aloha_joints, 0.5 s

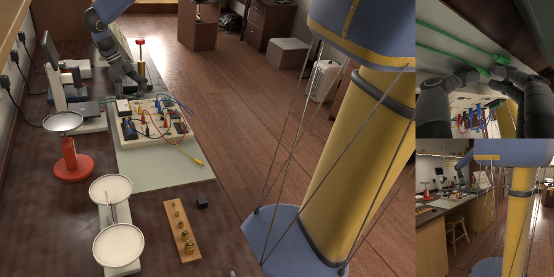R joints 77 38 -124 60 -66 34 -106, 705 -442 778, -44 24 -87, -73 -65 19, 16, tips 0 -20 159, 15 19 160, -15 18 160. Torso joints 892. Base. Camera 733 730 1431, -24 -77 -59, -97 23 9
[1.349, 0.658, -2.169, 1.054, -1.157, 0.598, -1.854, 0.11, 0.000, -0.020, 0.159, 0.015, 0.019, 0.160, -0.015, 0.018, 0.160, 0.892, 0.000, 0.000, 0.000]

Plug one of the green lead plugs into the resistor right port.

[1.349, 0.657, -2.170, 1.054, -1.156, 0.596, -1.854, 0.02, 0.000, -0.012, 0.159, 0.015, 0.012, 0.160, -0.015, 0.011, 0.160, 0.892, 0.000, 0.000, 0.000]
